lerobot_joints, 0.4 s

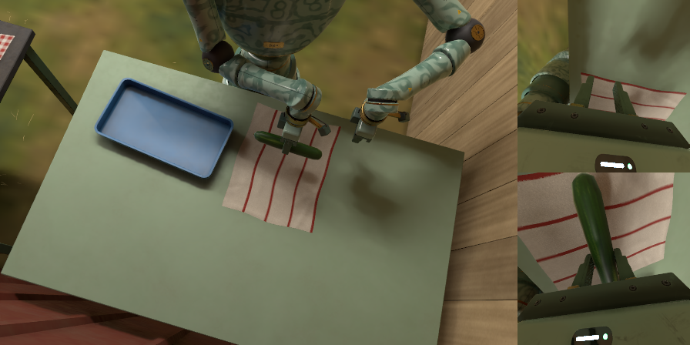R joints 32 -11 -50 87 127 137 107, 421 46 88, 26 -9 -96, 91 -31 27, 37. L joints 56 54 -69 116 101 -108 -17, 395 251 122, 0 -1 -100, 95 -32 0, 36. Torso joints 386. Base. Camera 866 -109 1250, -29 6 -95, 1 100 6
{"right_j1.pos": 31.6, "right_j2.pos": -11.2, "right_j3.pos": -49.9, "right_j4.pos": 87.3, "right_j5.pos": 127.2, "right_j6.pos": 136.7, "right_j7.pos": 106.7, "right_grip.pos": 33, "left_j1.pos": 56.2, "left_j2.pos": 54.3, "left_j3.pos": -68.7, "left_j4.pos": 115.5, "left_j5.pos": 100.5, "left_j6.pos": -108.0, "left_j7.pos": -16.9, "left_grip.pos": 33, "t1.pos": 385.8, "forward.pos": 0.0, "left.pos": 0.0, "turn_left.pos": 0.0}

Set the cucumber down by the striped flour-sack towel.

{"right_j1.pos": 30.9, "right_j2.pos": -10.9, "right_j3.pos": -50.4, "right_j4.pos": 83.7, "right_j5.pos": 132.2, "right_j6.pos": 129.1, "right_j7.pos": 112.1, "right_grip.pos": 30, "left_j1.pos": 54.5, "left_j2.pos": 55.2, "left_j3.pos": -68.9, "left_j4.pos": 116.6, "left_j5.pos": 98.6, "left_j6.pos": -106.6, "left_j7.pos": -16.9, "left_grip.pos": 33, "t1.pos": 386.2, "forward.pos": 0.0, "left.pos": 0.1, "turn_left.pos": 0.0}
